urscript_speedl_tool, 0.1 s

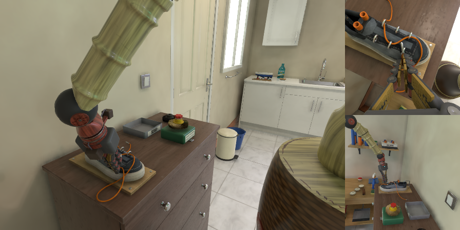R -183 359 520, 7 86 50, 99 -1 -11, 3. Base. Camera 440, 0 33 94, 100 -1 0

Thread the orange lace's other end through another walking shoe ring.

speedl(in_tool([0.000, 0.000, 0.000, 0.00, 0.00, 0.00]), a=5)
rq_move(221)
set_base([0.000, 0.000, 0.00])
